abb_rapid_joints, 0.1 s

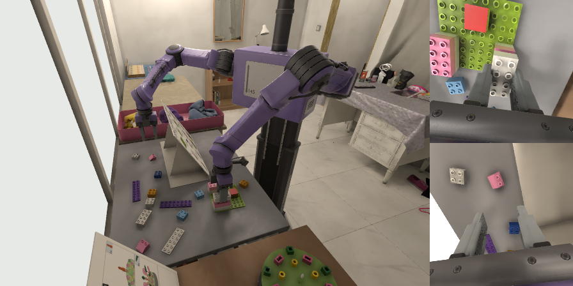R joints 118 79 42 107 -67 -83 -6, 441 -420 153, 0 0 -100, -82 58 0, 47. L joints 112 -1 33 95 -49 -41 44, 448 42 75, 0 0 -100, 58 81 0, 30. Torso joints 827. Base. Camera 904 400 667, -64 -56 -53, -65 76 0
T_ROB_R: MoveAbsJ [118.5,79.4,42.2,106.8,-67.3,-82.5,-5.6], vmax, fine, tool0;
T_ROB_R: g_MoveTo 47.0;
T_ROB_L: MoveAbsJ [111.9,-1.4,32.8,95.4,-48.7,-41.2,43.8], vmax, fine, tool0;
T_ROB_L: g_MoveTo 30.4;
Set_torso [827.3];
Set_base [0.0,0.0,0.0];

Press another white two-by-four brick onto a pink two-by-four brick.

T_ROB_R: MoveAbsJ [118.5,79.4,42.2,106.9,-67.3,-82.6,-5.6], vmax, fine, tool0;
T_ROB_L: MoveAbsJ [110.7,-1.5,32.8,94.5,-49.7,-41.3,44.6], vmax, fine, tool0;
T_ROB_L: g_MoveTo 20.6;
